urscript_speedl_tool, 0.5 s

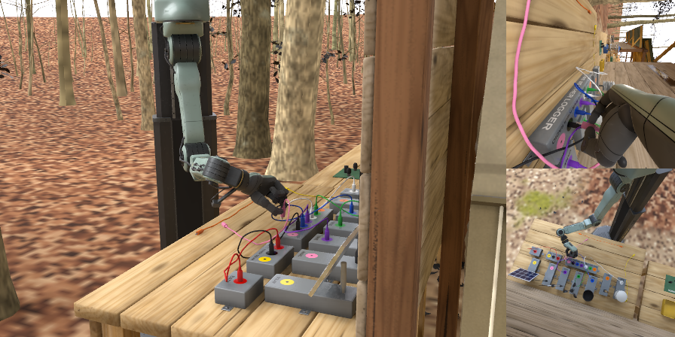R 92 517 1628, 74 61 -28, 39 -5 92, 1, tips 22 41 129, 25 67 131, 8 54 76, -14 52 67. Base. Camera 625, 0 23 97, 100 2 0

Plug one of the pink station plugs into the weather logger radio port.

speedl(in_tool([0.019, -0.018, 0.052, -0.17, -0.16, -0.18]), a=5)
rq_move(255)
set_thumb([0.000, 0.004, -0.002])
set_index([0.000, -0.002, 0.001])
set_middle([0.000, 0.000, 0.000])
set_ring([0.000, 0.000, 0.000])
set_base([0.000, 0.000, 0.000])
